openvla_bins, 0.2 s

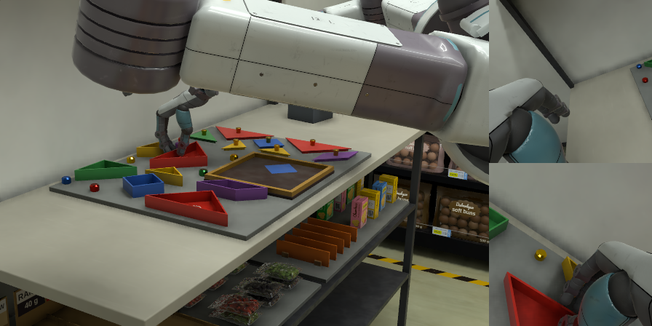R -184 -40 1822, -1 96 30, -86 -16 48, 14, tips 22 41 153, 34 75 155, 9 75 154. L -128 -135 1183, -1 96 30, 99 6 -16, 119, tips 22 14 152, 30 -130 154, 6 -130 154. Camera 549, 2 -96 -30

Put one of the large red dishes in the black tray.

128 129 128 128 128 128 29 128 128 128 128 128 128 128 128 128 128 128 128 128 128 128 255 128 128 128 128 128 128 128 128 128
